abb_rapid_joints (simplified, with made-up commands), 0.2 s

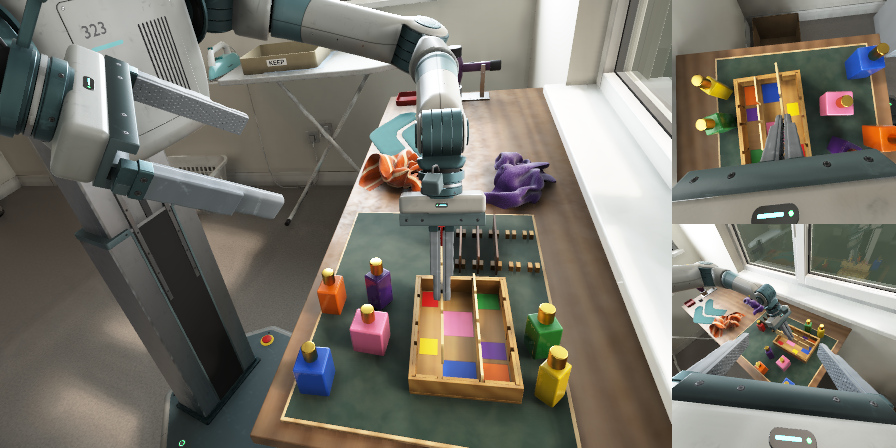R joints 46 57 -22 141 -90 73 28, 475 -162 459, 36 71 -60, 74 -61 -28, 128. L joints 66 33 -87 100 -111 62 -2, 601 54 121, 12 -35 -93, -94 -33 1, 3. Torso joints 811. Camera 775 -442 636, -49 67 -56, 85 50 -15
T_ROB_R: MoveAbsJ [45.8,57.4,-21.5,141.2,-90.1,72.8,28.5], v10, fine, tool0;
T_ROB_R: g_MoveTo 128.0;
T_ROB_L: MoveAbsJ [66.1,32.6,-87.5,100.3,-110.6,62.0,-2.5], v10, fine, tool0;
T_ROB_L: g_MoveTo 3.2;
Set_torso [810.5];

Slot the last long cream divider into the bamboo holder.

T_ROB_R: MoveAbsJ [45.8,57.5,-21.5,141.3,-90.1,72.8,28.4], v10, fine, tool0;
T_ROB_L: MoveAbsJ [64.2,32.1,-88.0,98.6,-112.2,60.2,-3.5], v100, fine, tool0;
T_ROB_L: g_MoveTo 0.2;
